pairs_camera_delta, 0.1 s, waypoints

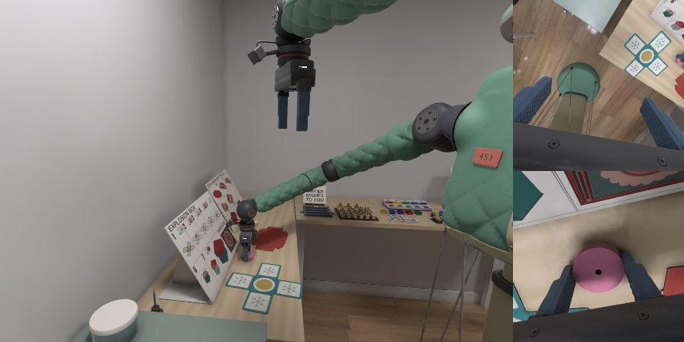R -42 369 1114, 0 98 21, 12 -21 97, 55. L 75 -101 548, 0 98 20, -21 -20 96, 110. Base. Camera 1457, 0 -98 -20

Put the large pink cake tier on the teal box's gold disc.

R: position x=+1 y=-4 z=-1 rotation rx=-0.2 ry=-0.5 rz=+0.0 grip=-2 | L: position x=+0 y=+0 z=+0 rotation rx=+0.1 ry=+0.0 rz=+0.1
